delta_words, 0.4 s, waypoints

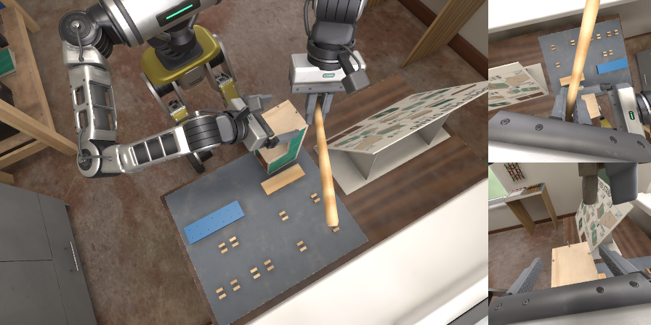R 54 523 308, 75 48 44, 51 0 -86, 104. L 113 438 254, 0 95 -31, -100 0 -2, 12. Base. Camera 806, -6 94 34, 100 6 0

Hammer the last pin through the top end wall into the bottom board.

R left 1 tipaway 0 close 34 L right 1 down 15 away 4 ccw 3 close 12 B500500500
